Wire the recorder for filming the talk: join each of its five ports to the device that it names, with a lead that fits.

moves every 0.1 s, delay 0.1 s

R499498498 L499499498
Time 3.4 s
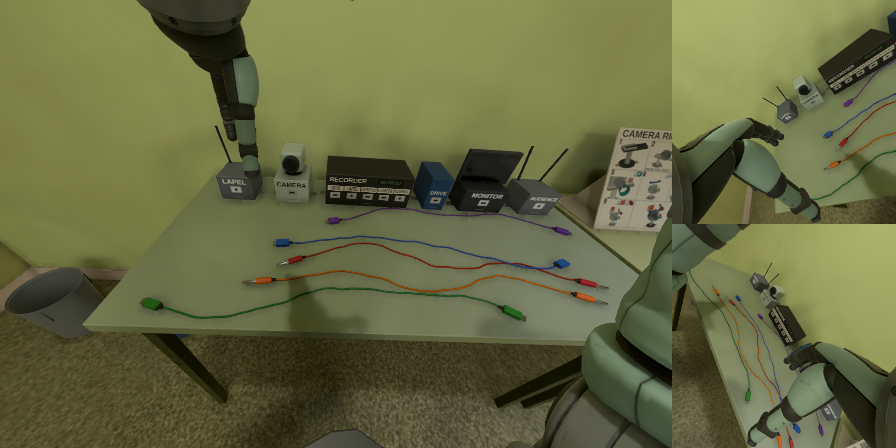C540 R612524278500600500460500592081t513490603i518589604m503590605e557478282 L478524308500600500540500408081t513510603i518411604m503410605e425489246 E476532

R499502499 L499502499e501500498
R499509500e497509500 L499510500e503503495
R499516501e496516498 L499518501e503510495
R499518500e497519497 L499519500e503514496
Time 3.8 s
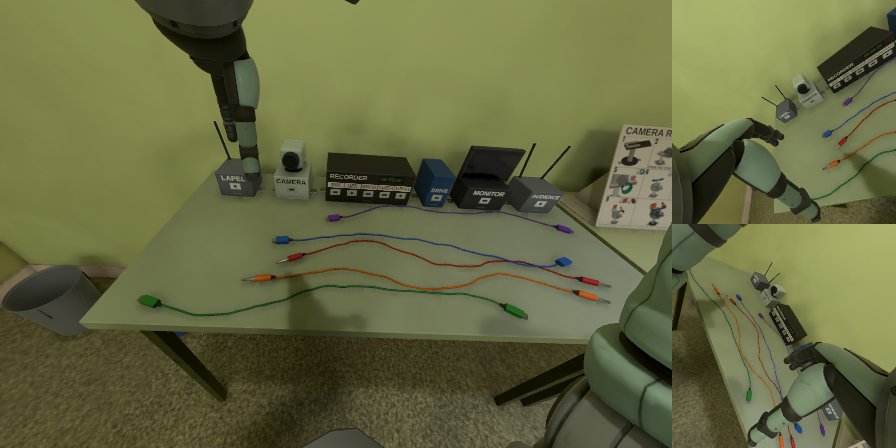C540 R612524276500600500460500592081t513490603i518589604m503590605e558477281 L479525307500600500540500408081t513510603i518411604m503410605e426486244 E476532

R499515498e498517496 L499515498e503512495
R500508496e499510495 L500506496e503506494
R501501495e500502496 L501498494e503499495
R501498495 Le502497498
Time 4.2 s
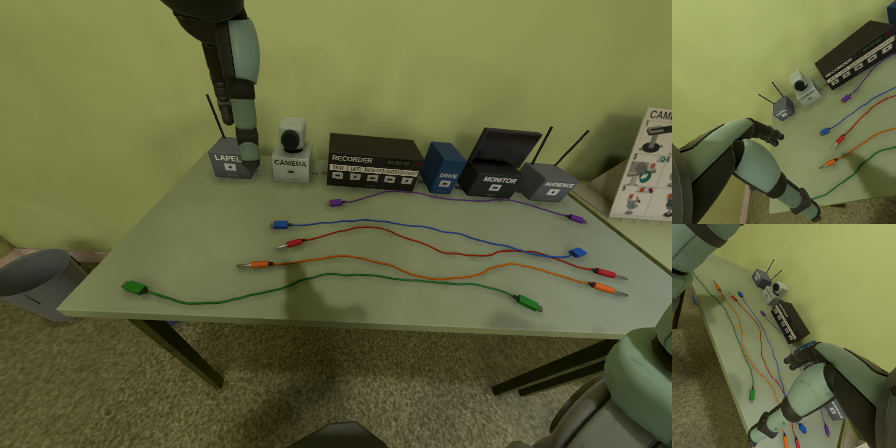C543 R615521271499600500461500592081t513490603i518589604m503590605e560474273 L481521301500600500540500408081t513510603i518411604m503410605e429481236 E476532

hold
hold
hold
E507500
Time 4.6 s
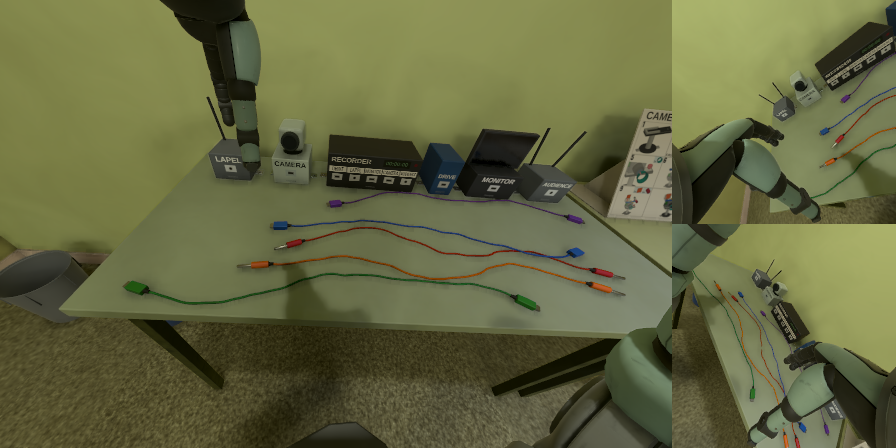C542 R615522271499600500461500592081t513490603i518589604m503590605e559474273 L481521302500600500540500408081t513510603i518411604m503410605e429481236 E476532

E530500
E559501
E580501
E581501
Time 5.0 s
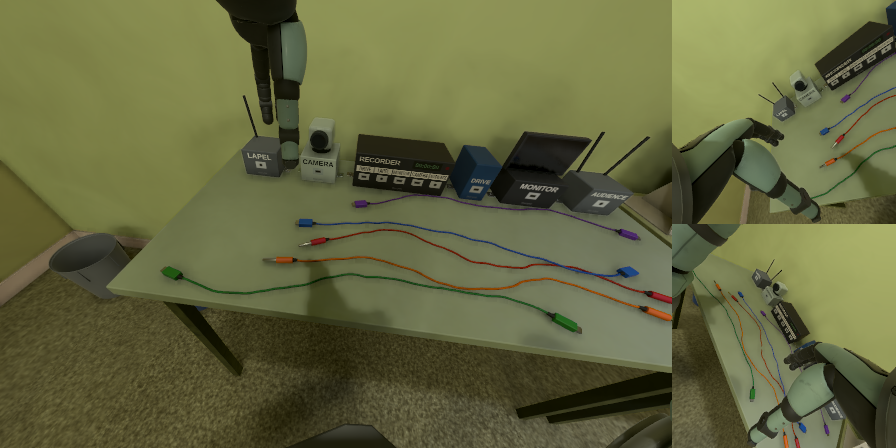C543 R620521253499600500475500597081t513490603i518589604m503590605e566474264 L493521304500600500525500403081t513510603i518411604m503410605e432481247 E485532

E560501
hold
hold
hold
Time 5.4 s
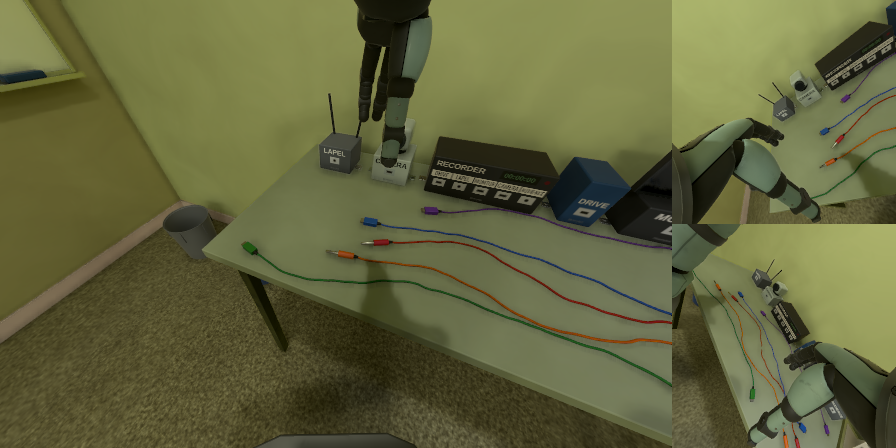C544 R623521224499600500499500600081t513490603i518589604m503590605e572474247 L512521303500600500501500400081t513510603i518411604m503410605e438481263 E500532

hold
hold
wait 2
B501497498
B503490494
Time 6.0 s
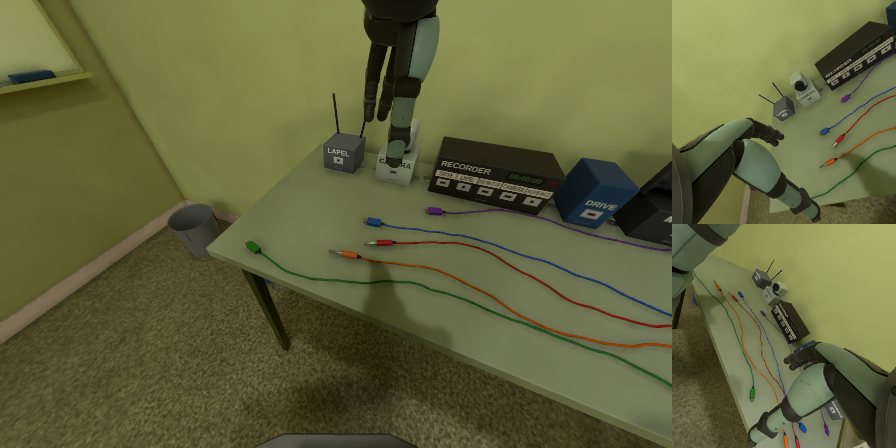C544 R623521223499600500500500600081t513490603i518589604m503590605e573474247 L512521303500600500500500400081t513510603i518411604m503410605e439481264 E500532

B506480488
B509471482
B511462477
B512455472
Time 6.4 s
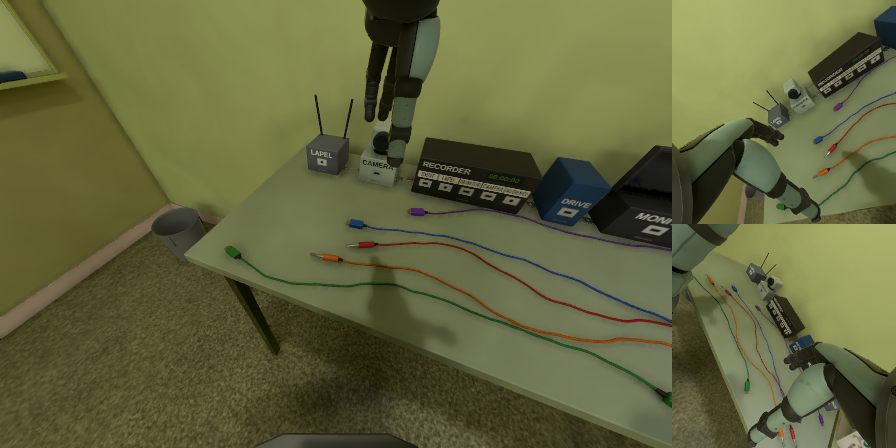C544 R623521223500600500500500600081t513490603i518589604m503590605e572474247 L513521304500600500500500400081t513510603i518411604m503410605e438481263 E500532

B514448468
B516443465
B516440463
B516437461
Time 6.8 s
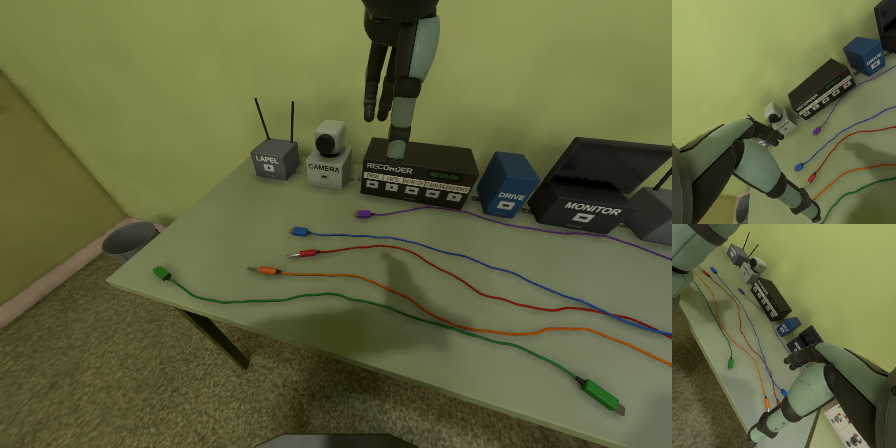C544 R623521223500600500500500600081t513490603i518589604m503590605e569474247 L512521303500600500500500400081t513510603i518411604m503410605e435481262 E500532

B517436460
B517436461
B517438462
B516442464
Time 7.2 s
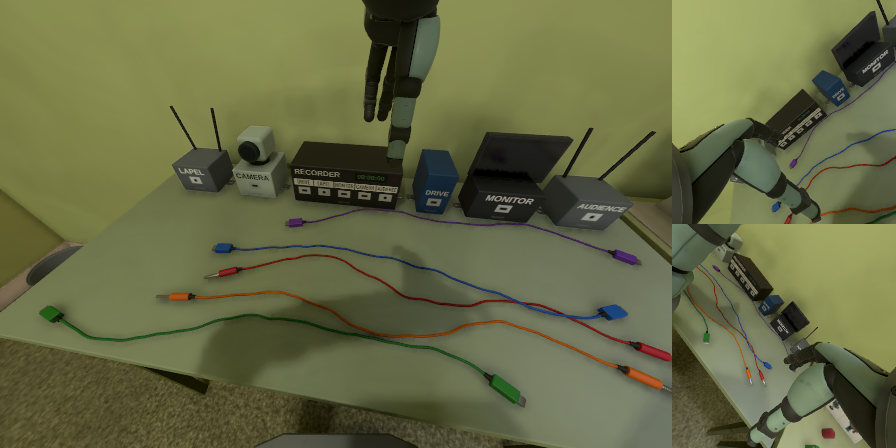C544 R623521223499600500500500600081t513490603i518589604m503590605e568474246 L512521303500600500500500400081t513510603i518411604m503410605e434480261 E500532

B515446467
B513452471
B511459475
B509467479
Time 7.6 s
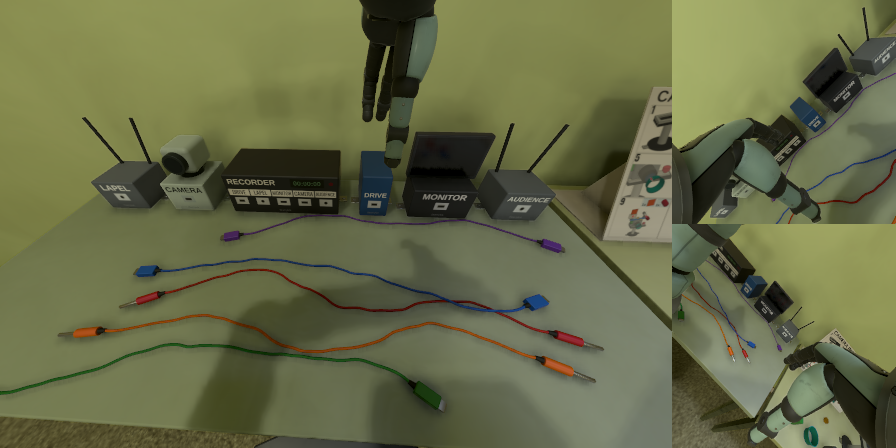C544 R622522223499600500500500600081t513490603i518589604m503590605e568474246 L512521303500600500500500400081t513510603i518411604m503410605e434480262 E500532

B507476485
B505486491
B502494496
hold
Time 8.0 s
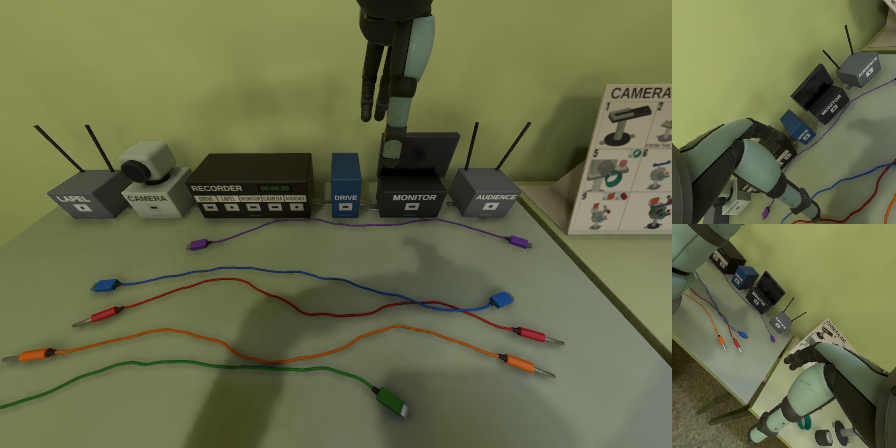C544 R622522223499600500500500600081t513490603i518589604m503590605e570474246 L511521303500600500500500400081t513510603i518411604m503410605e436481263 E500532

hold
hold
hold
hold
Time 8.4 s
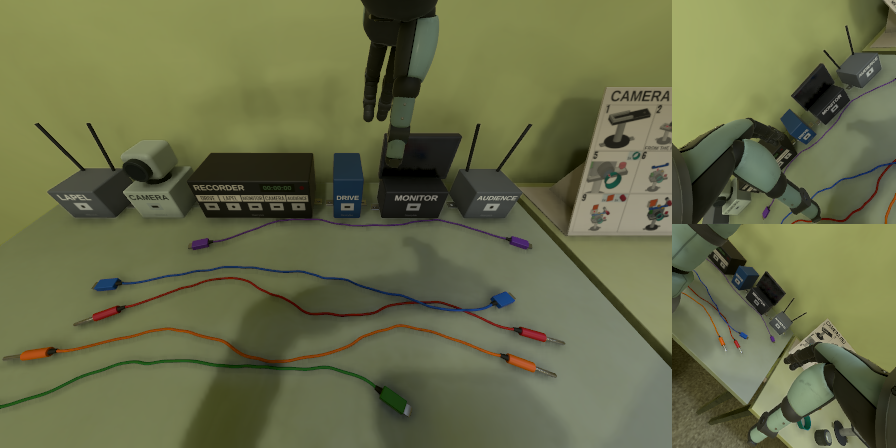C544 R623521223500600500500500600081t513490603i518589604m503590605e573474247 L512521303500600500500500400081t513510603i518411604m503410605e439481264 E500532

hold
hold
hold
L497499500
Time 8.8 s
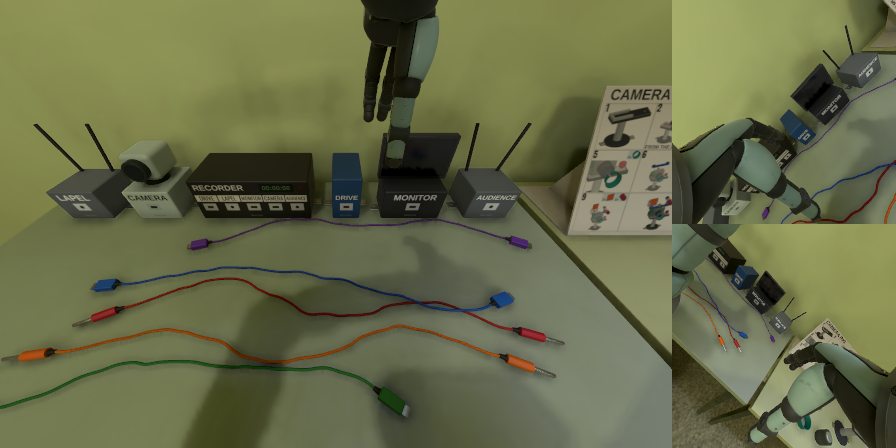C544 R622521223499600500500500600081t513490603i518589604m503590605e572474246 L512521303500600500500500400081t513510603i518411604m503410605e438481264 E500532

L494502507500500499500
L486507520499499498500
L474514535499497497500e478520524
L461522546499496497500e468530531
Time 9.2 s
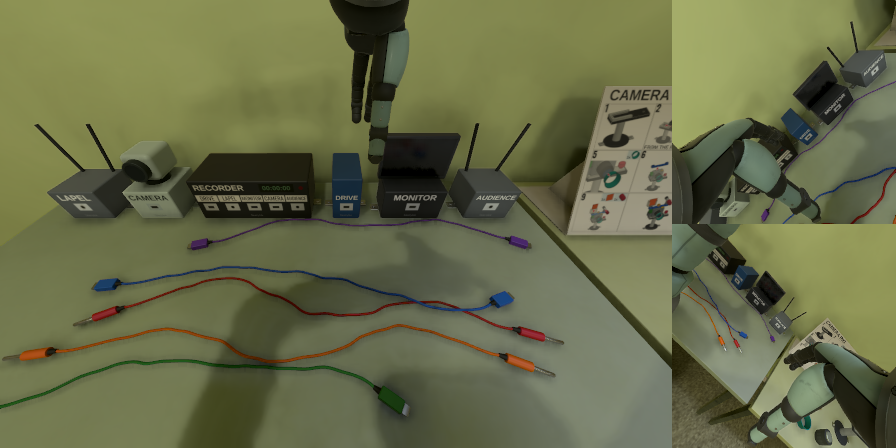C544 R623522223499600500500500600081t513490603i518589604m503590605e572474247 L508524310502600499501499400081t513510603i518411604m503410605e435483267 E500532

L448533554499495497500e460538531
L437544556499493497500e454546527
L427553553500491499500e450552520
L418561546500489502500e449553510
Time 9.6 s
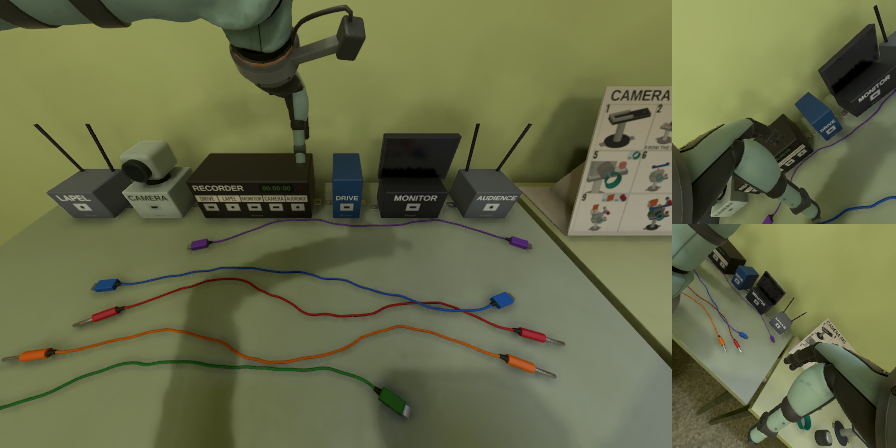C544 R623521223499600500500500600081t513490603i518589604m503590605e573474246 L484541334507600497511496401081t513510603i518411604m503410605e418499279 E500532

L412566536500489504500e450552500
L410567523500489506500e453549491
L414562510500490509500e459543485
L423553500500491510500e466534482
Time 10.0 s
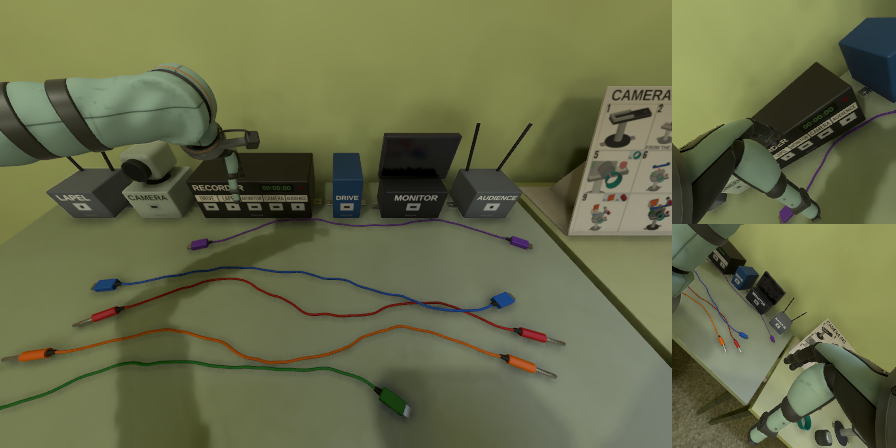C544 R623521223499600500500500600081t513490603i518589604m503590605e573474246 L445571348500600497527497404081t513510603i518411604m503410605e396522279 E500532

Re499501502 L436543494500493509500e474526481
L453530492499495507500e482518484
L472517493499497505500
L488506496
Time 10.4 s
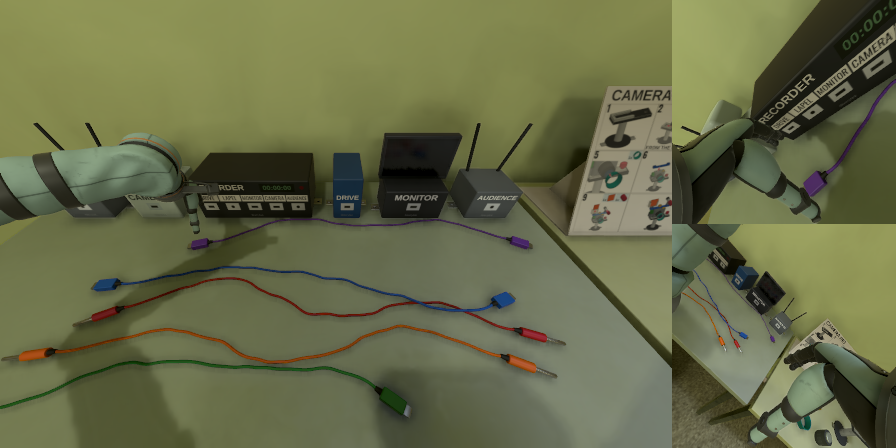C544 R623521223500600500500500600081t513490603i518589604m503590605e573474246 L418589346488599495537500407081t513510603i518411604m503410605e383535270 E500532

hold
L501499500500500501500
hold
L501498499
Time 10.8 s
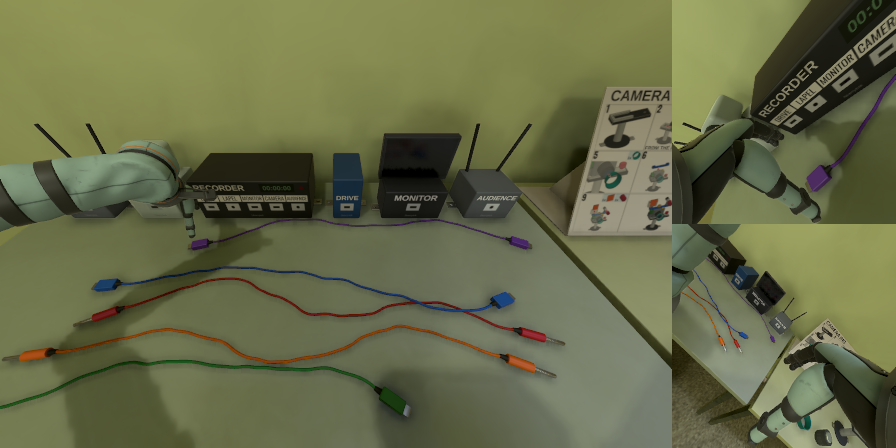C544 R623521223500600500500500600081t513490603i518589604m503590605e573474246 L417590346487599495537500407081t513510603i518411604m503410605e383535270 E500532

hold
L500497498
L501496498
hold
L501498498
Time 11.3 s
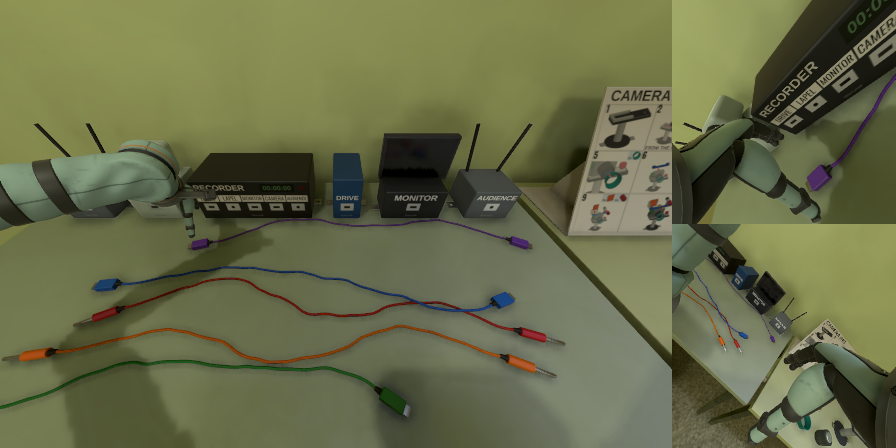C544 R623521223500600500500500600081t513490603i518589604m503590605e573474246 L417589345487599495537500407081t513510603i518411604m503410605e383535270 E500532

hold
L500498499
hold
R500499498500501501500
R499501495499503502500
R497503491498506504500
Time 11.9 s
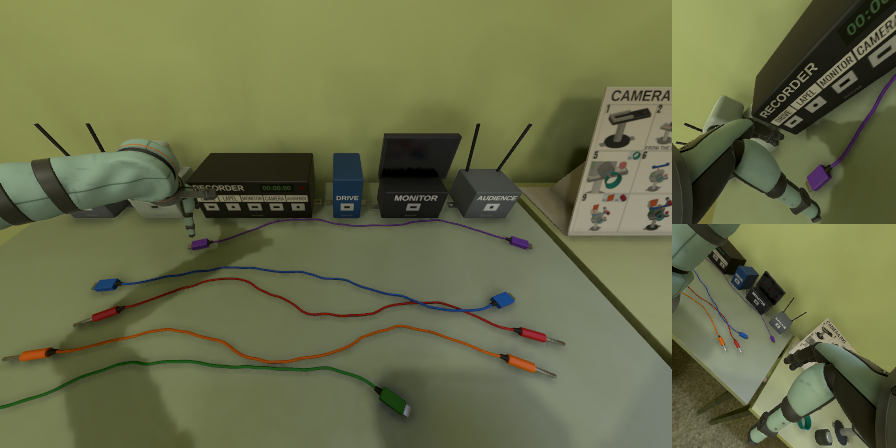C544 R623521223499600500501500600081t513490603i518589604m503590605e573474246 L418589345487599495537500407081t513510603i518411604m503410605e383534270 E500532

R495504488496510507500
R492505484495514509500
R489505480494518511500e515509512
R485505477493523513500e520512514
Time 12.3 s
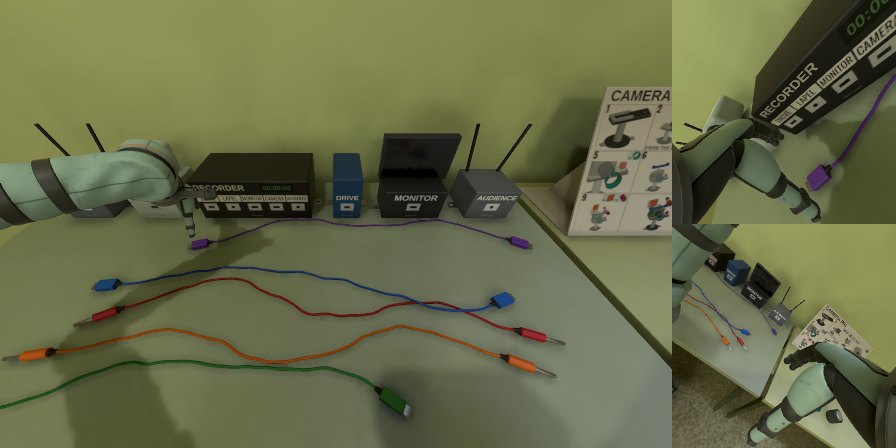C544 R620523218489599495515506599081t513490603i518589604m503590605e576475248 L418589345487599495537500407081t513510603i518411604m503410605e383534270 E500532

R481504476492527515500e521513514
R476502476490531516500e523515513
R471500477489536516500e525518514
R466496480489540517500e528520512
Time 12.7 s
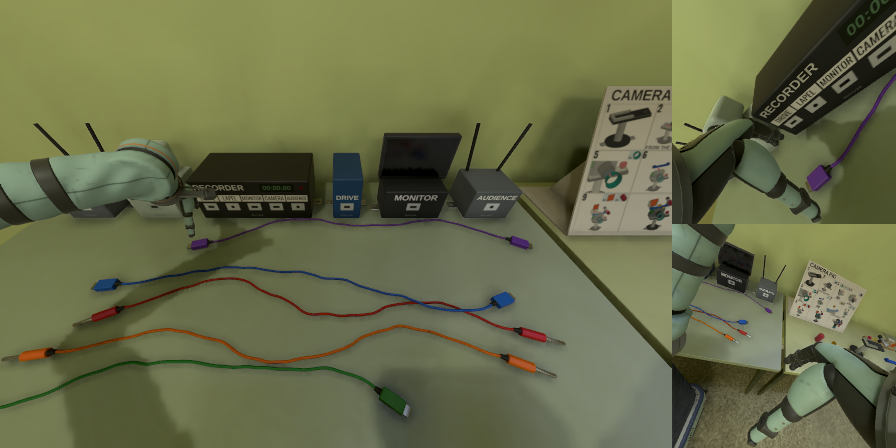C544 R610525208465593493550525583081t513490603i518589604m503590605e586481253 L418589345487599495537500407081t513510603i518411604m503410605e382534270 E500532

R462493485488545516500e530523510
R460490491487550515500e531526508
R459487500487554513500e533528505
R459487509486558510500e534530501
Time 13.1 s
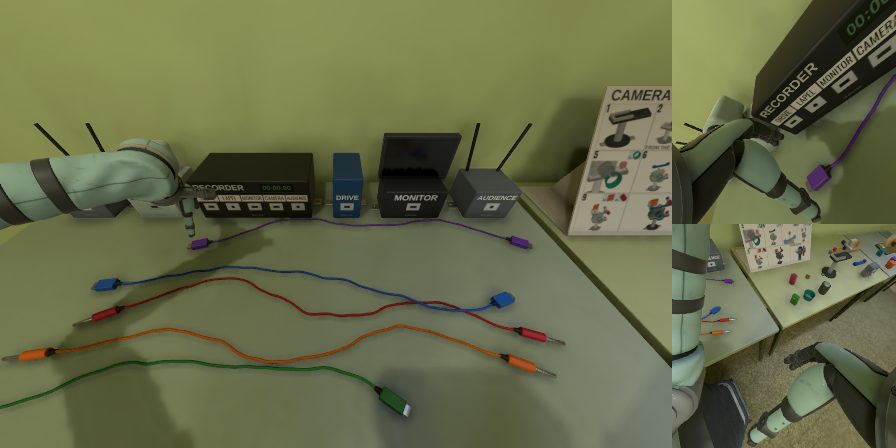C544 R593522202445583510581551528081t513490603i518589604m503590605e599490257 L418589345487599495537500407081t513510603i518411604m503410605e382534270 E500532

R462488518485563507500e534532497
R467491527484566502500e533533492
R473495534483568497500e532533486
R481501539480570491500e530532479
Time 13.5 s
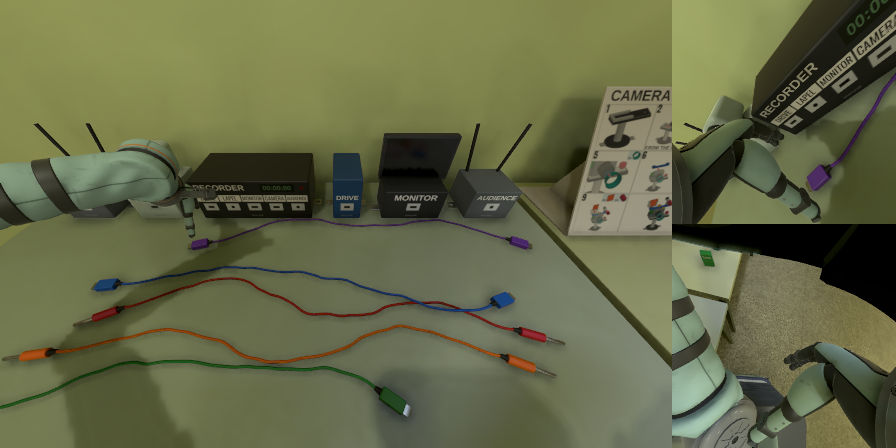C544 R577518211463584539561554441081t513490603i518589604m503590605e614504255 L418589345487599495537500407081t513510603i518411604m503410605e383534270 E500532

R489500542475570488500e526530477
R493487550467569490500
R498479566459572493500
R509488583453575489500
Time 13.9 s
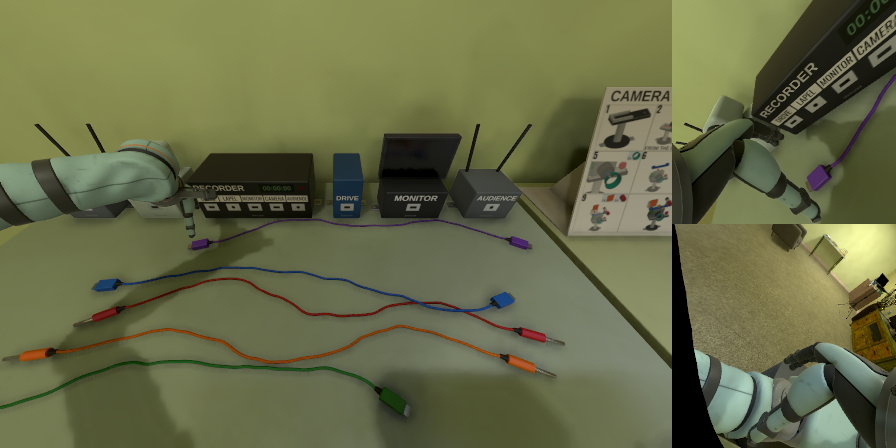C544 R573517230512599511474514404081t513490603i518589604m503590605e625517247 L418589345487599495537500407081t513510603i518411604m503410605e383535270 E500532

R521513592454572487500
R518539581482550497500
R504548561520521507500e503503491
R492541552542505511500e501499494
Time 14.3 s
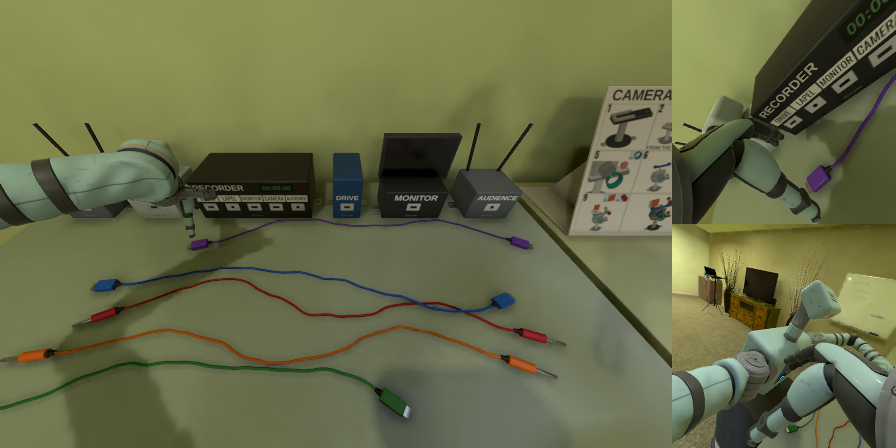C544 R578522265499584446406481473081t513490603i518589604m503590605e629525240 L417589345487599495537500407081t513510603i518411604m503410605e382534269 E500532

R487531555549500511500e500499496
R489523561550499509500
R493515564550500507500
R497506564551501505500
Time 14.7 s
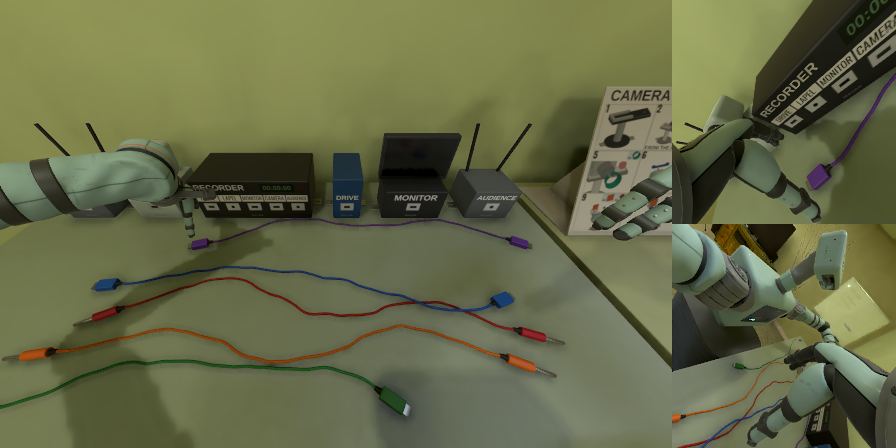C544 R574538293482598509407486465081t513490603i518589604m503590605e630524239 L418589345487599495537500407081t513510603i518411604m503410605e383534270 E500532

R499496560551502505500
R495487550548501508500
R492482538544501511500
R497481532541506512500
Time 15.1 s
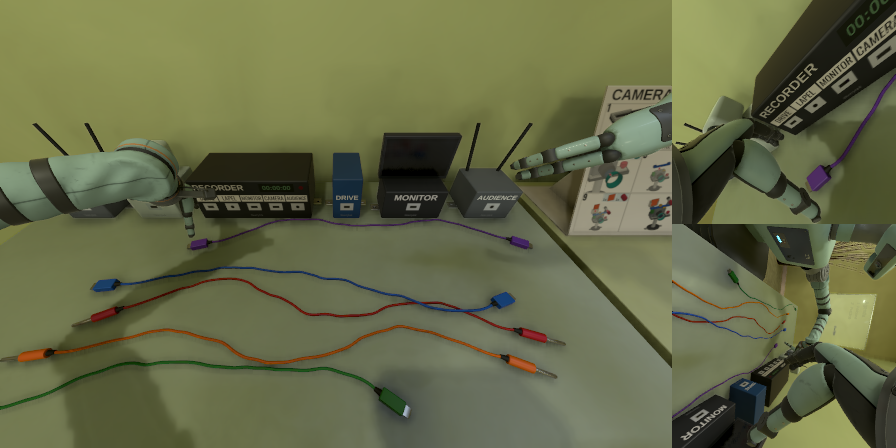C544 R571536323472559576407505463081t513490603i518589604m503590605e631525234 L418589345487599495537500407081t513510603i518411604m503410605e382534269 E500532

R509481530537513510500
R519472532529522513500
R522449534519528526500
R524429533509528540500
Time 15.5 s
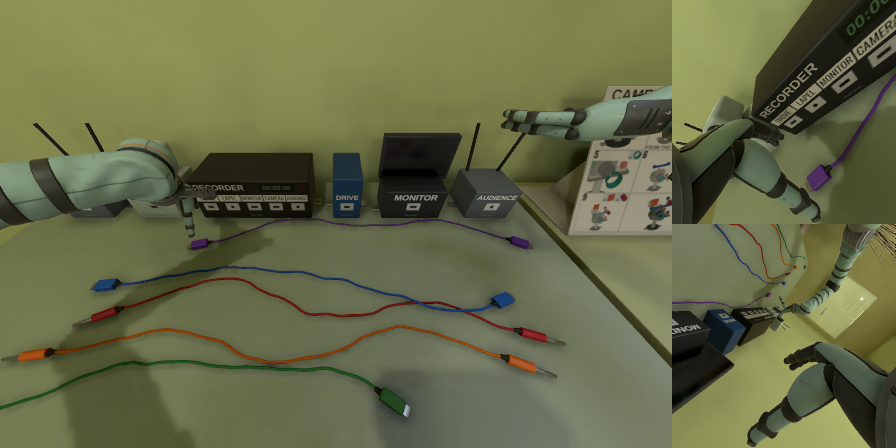C544 R575527337484516597401502483081t513490603i518589604m503590605e631525231 L418589345487599495537500407081t513510603i518411604m503410605e382534269 E500532

R527427529502526547500
R528436523497524549500
R528449516493521548500
R525465510490518545500
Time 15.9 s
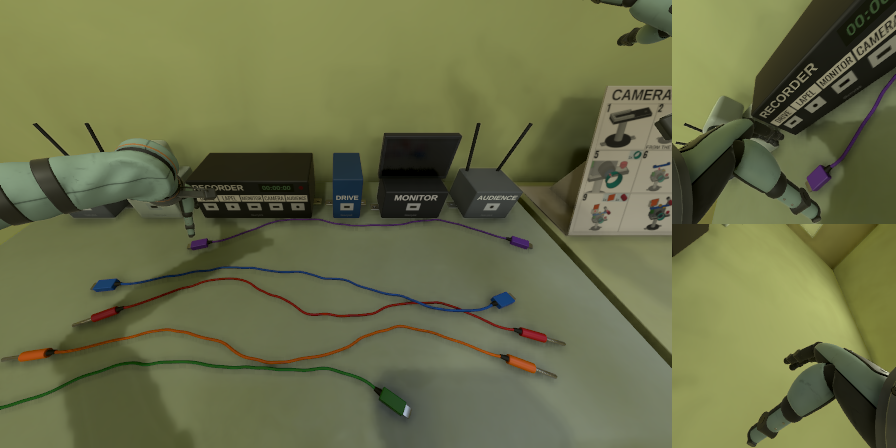C544 R589499350516514598422441521081t513490603i518589604m503590605e630525238 L418589345487599495537500407081t513510603i518411604m503410605e382534269 E500532

R519478506487516542500
R512488502484513538500
R504497498481510535500
R496502494480508531500
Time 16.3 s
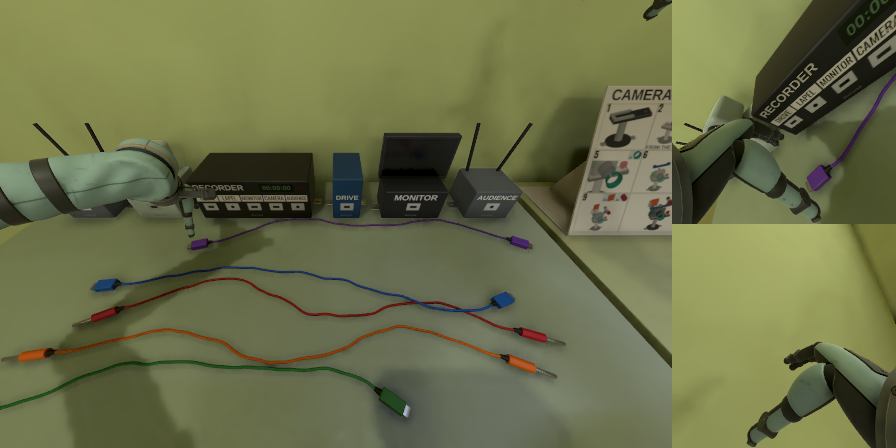C544 R598491353520546587479416550081t513490603i518589604m503590605e628523246 L418589345487599495537500407081t513510603i518411604m503410605e382534269 E500532

R489505490479505526500
R484506486479503521500
R482506483479502517500
R486509482479501513500
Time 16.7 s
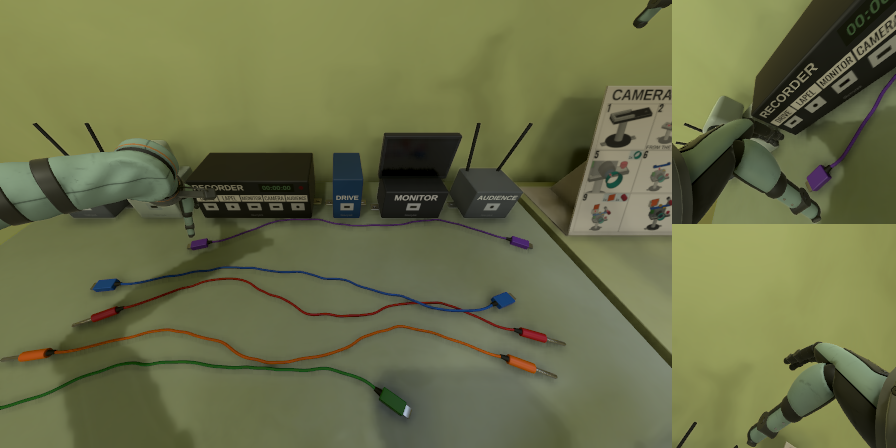C544 R593495349501576565516435575081t513490603i518589604m503590605e624519252 L418589345487599495537500407081t513510603i518411604m503410605e382534269 E500532

R498517483479504508500
R516528485478509502500
R530535487478512497500
R536535486480512494500
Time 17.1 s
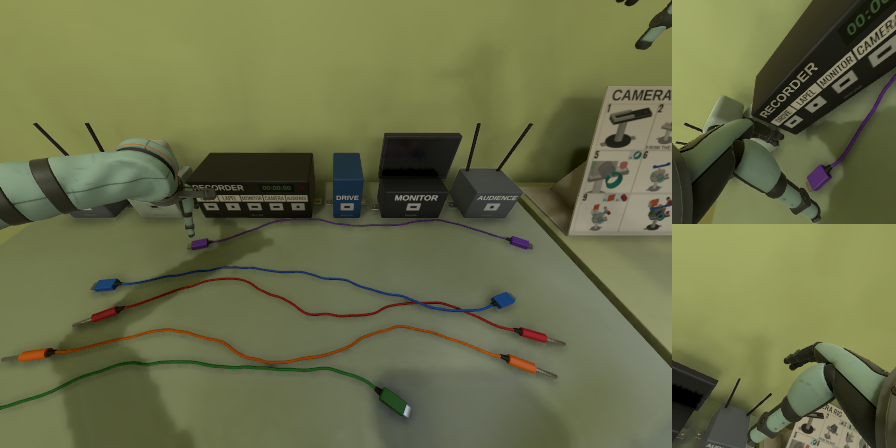C544 R593504342494592538530465589081t513490603i518589604m503590605e622517254 L418589345487599495537500407081t513510603i518411604m503410605e383534269 E500532

R535532485482511494500
R531526484484511495500
R526521485486509495500
R521516486488507495500
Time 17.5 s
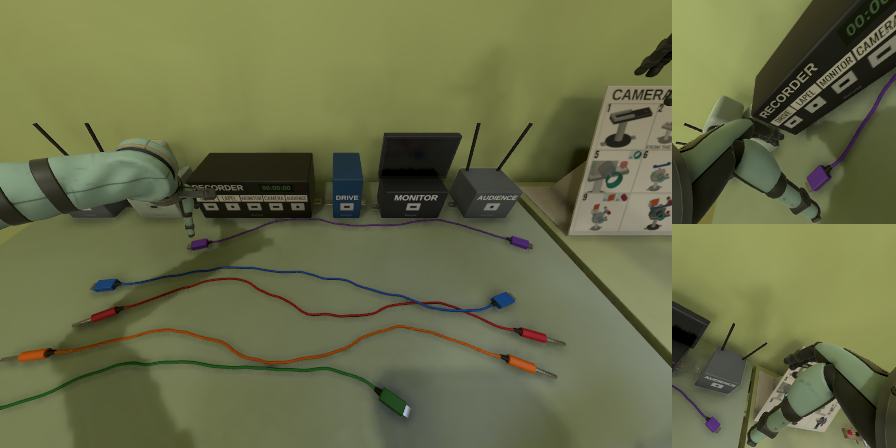C544 R608519335505599511544488589081t513490603i518589604m503590605e624518252 L417589345487599495537500407081t513510603i518411604m503410605e382534269 E500532

R516512488490506496500
R512508491493504498500e499497500
R508505494495502499500
R504502496498501499500
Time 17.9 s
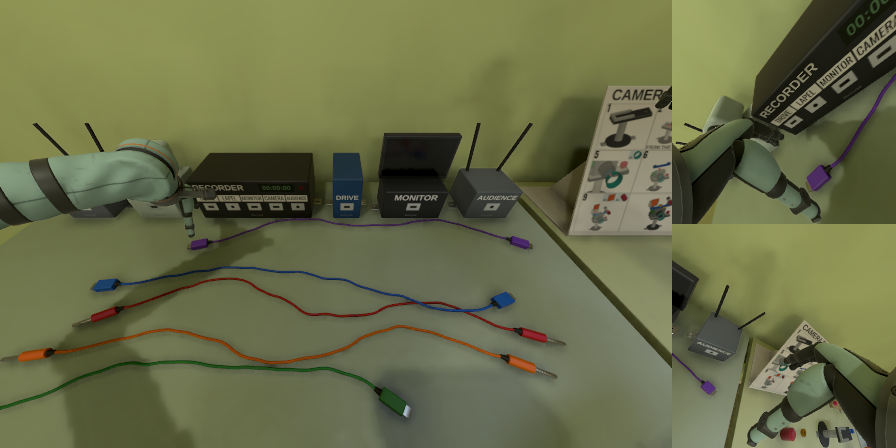C544 R617526329511599495551499586081t513490603i518589604m503590605e624518250 L418589345487599495537500407081t513510603i518411604m503410605e382534269 E500532

hold
R499498498
hold
hold
